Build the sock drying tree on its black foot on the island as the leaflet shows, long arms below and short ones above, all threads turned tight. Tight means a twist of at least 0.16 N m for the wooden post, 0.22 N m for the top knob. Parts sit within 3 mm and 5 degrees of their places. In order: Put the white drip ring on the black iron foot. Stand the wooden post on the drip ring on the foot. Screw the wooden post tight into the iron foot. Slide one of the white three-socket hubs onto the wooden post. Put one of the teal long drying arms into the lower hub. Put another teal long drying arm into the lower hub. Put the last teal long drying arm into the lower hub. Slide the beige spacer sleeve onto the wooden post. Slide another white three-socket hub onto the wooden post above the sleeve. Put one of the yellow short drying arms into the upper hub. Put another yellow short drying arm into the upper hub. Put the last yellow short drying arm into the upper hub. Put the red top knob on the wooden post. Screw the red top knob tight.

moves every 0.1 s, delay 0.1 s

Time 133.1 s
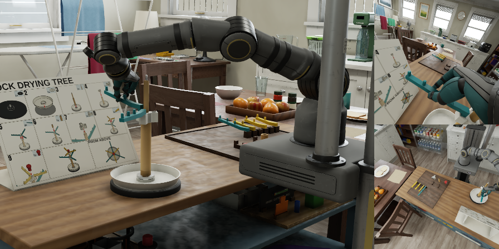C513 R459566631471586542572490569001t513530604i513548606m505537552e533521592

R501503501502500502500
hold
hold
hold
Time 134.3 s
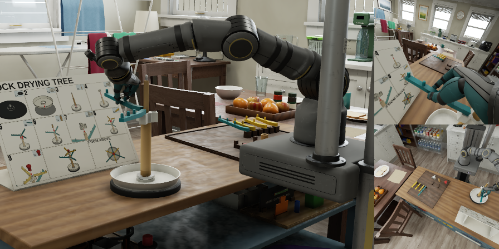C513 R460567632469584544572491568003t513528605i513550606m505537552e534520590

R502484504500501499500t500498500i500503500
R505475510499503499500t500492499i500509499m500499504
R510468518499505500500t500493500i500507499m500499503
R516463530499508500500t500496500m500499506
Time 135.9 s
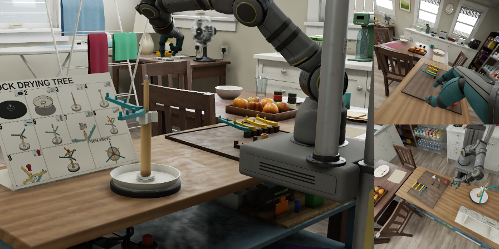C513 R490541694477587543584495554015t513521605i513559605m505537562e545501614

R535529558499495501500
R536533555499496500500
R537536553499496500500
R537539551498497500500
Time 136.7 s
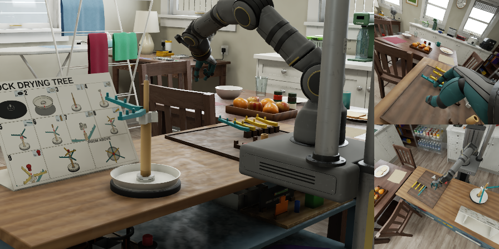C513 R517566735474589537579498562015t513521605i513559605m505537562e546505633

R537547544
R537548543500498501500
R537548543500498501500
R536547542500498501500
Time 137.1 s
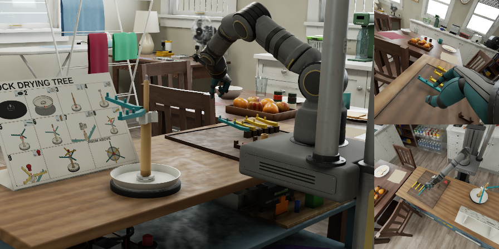C513 R531583751473589535578499563015t513521605i513559605m505537562e548514647

R534545540
R528538533500499501500
R522530525
R512518514501499501500
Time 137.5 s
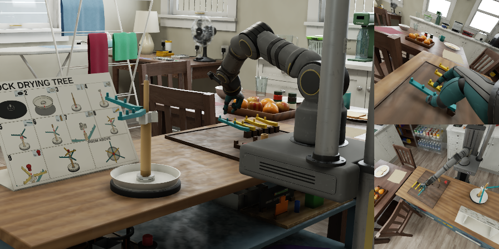C513 R544600766472590534577500564015t513521605i513559605m505537562e554528661

R505508506501499501500
hold
hold
hold
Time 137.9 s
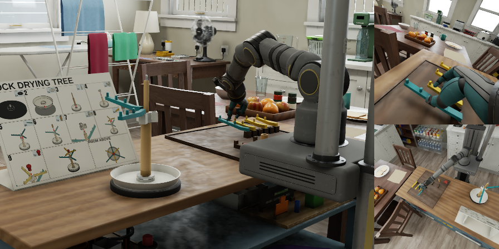C513 R547605770470589535576500565015t513521605i513559605m505537562e557532664

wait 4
R499500499
hold
hold
hold
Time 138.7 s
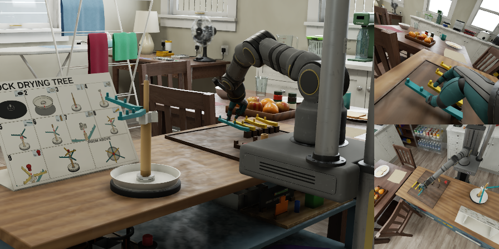C513 R546605770470589535576500565015t513521605i513559605m505537562e556532664

R499503500t500503500i500498500
R498506501
R498511501t500508498i500493498m500500499
R499513501t500502500i500497500m500499500
R499512500t500504499i500496499
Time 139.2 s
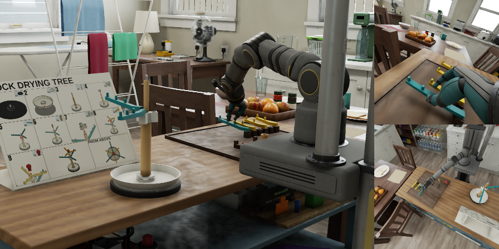C513 R546607770470589535576500565009t513524604i513556605m505537562e556534665

R500511500t500498501i500502501m500500501
Rt500502500i500498500
Rt501508498i501493498m500500498
R500500500t500499500i499500500m499500500
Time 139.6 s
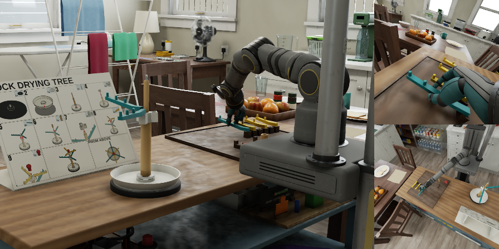C513 R546611770470589535576500565007t513526604i513554605m505536562e556537665

hold
Rt499495501m500500501
hold
Rt500504500i500497500
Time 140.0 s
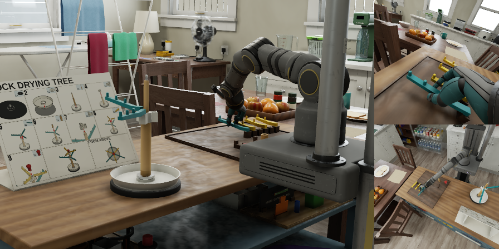C513 R546611770470589535576500565007t513526604i513554605m505536562e556537665

hold
Rt500505500i500496500
Rt500504500
Rt500501500i500499500
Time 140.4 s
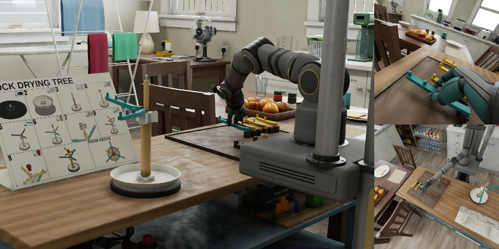C513 R546611770470589535576500565003t513529604i513552605m505536562e556537665

Rt501505498i501494498m500500499
Rt501511496i502488496m500500498
Rt502515494i503484494m500500497
R500498500m500500497
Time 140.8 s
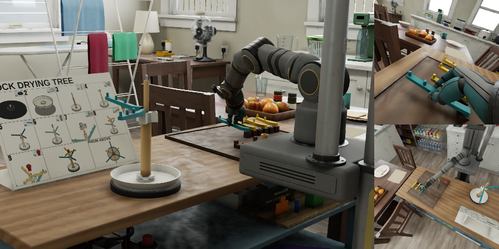C513 R546611770470589535576500565000t513530604i513550605m505536561e556537665

R500495500t501515494m500500497
R500490500m500500497
R500484501t501514495
R500478501m500500497
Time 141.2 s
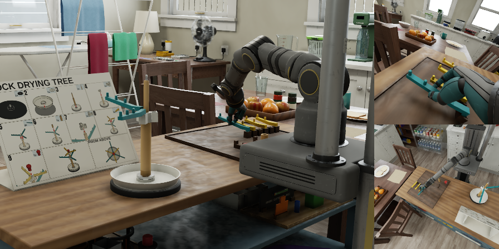C513 R546609770470589535576500565000t513531604i514550605m505536557e556536665

R500474501
R500472500
R500473500t502514495m500501498
R501478500
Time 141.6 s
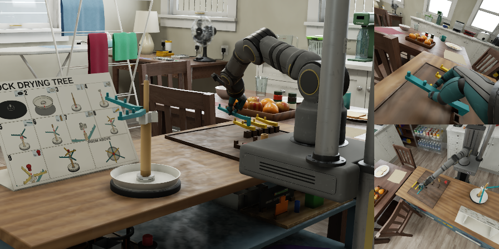C513 R546599770470589535576500565000t513531604i514550605m505537555e557531664

R501487500499500500500
hold
hold
hold
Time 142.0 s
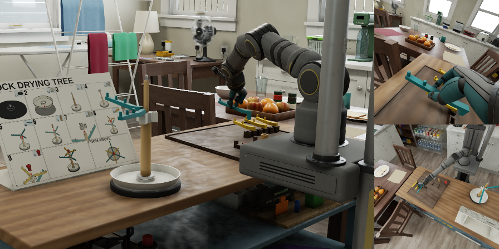C513 R546595770470589534576501565000t513531604i514550605m505538553e557527663

R496491490499496498500
R491481480497492497500
R486469468496488495500
R483462460494484494500
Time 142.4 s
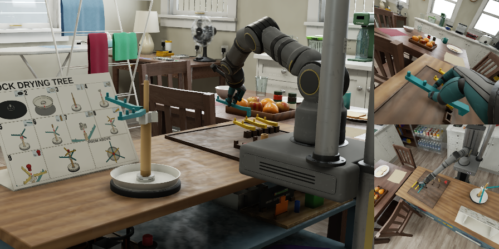C513 R544590765470591530572500570000t513531604i514550605m505538553e557522661

R479457453494481493500
R478455450494478492500
R477455448495476492500
R476455449495474493500
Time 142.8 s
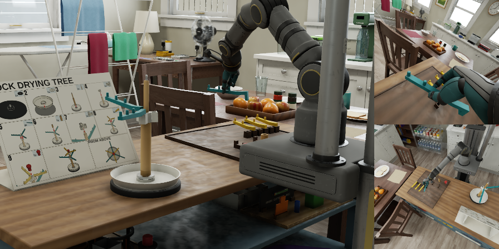C513 R536575748473595517552499586000t513531604i514550605m505538553e559504648

R476457449496471494500
R477460451497469495500t503514495
R478464453498467496500
R478467456499466497500
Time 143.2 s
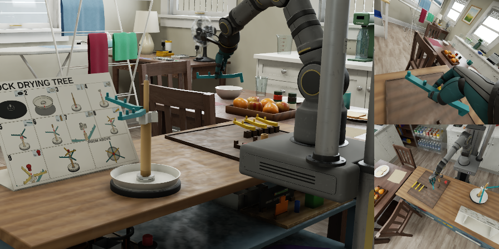C513 R528559728476597504517500599000t513531604i514550605m505538553e569490635

R479472458499465499500
R480476461499465500500
R481480463499465501500
R481482464499465501500
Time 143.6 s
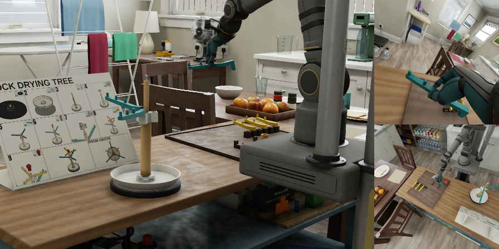C513 R520549712479598494472500596000t514531604i514550605m505538553e580485627

R481485465499465502500
R482487466498465502500
R483490466498465502500
R484491466497465502500
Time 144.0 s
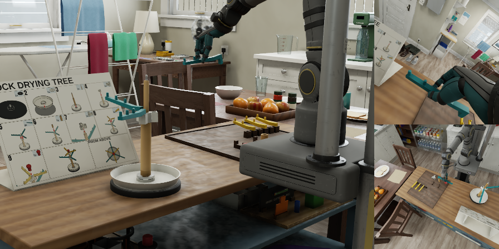C513 R513544698483597484433500575000t514531604i514550605m505538553e583484624

R484493466497465502500
R484495466497465502500
R485497466497465502500
R486498465497466501500
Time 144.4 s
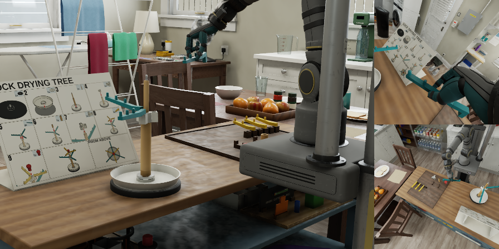C513 R508542684490596475408501538000t514531604i514550605m505538553e582484625

R487499465497466501500
R487501464497465500500
R488502464496465500500
R490504464496466499500
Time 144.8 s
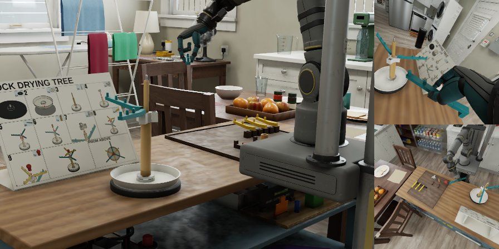C513 R503542671502595470400501494000t514531604i514550605m505538553e579486630

R491505465496466499500
R492507464497466499500
R494508464497466499500
R495509464497466498500
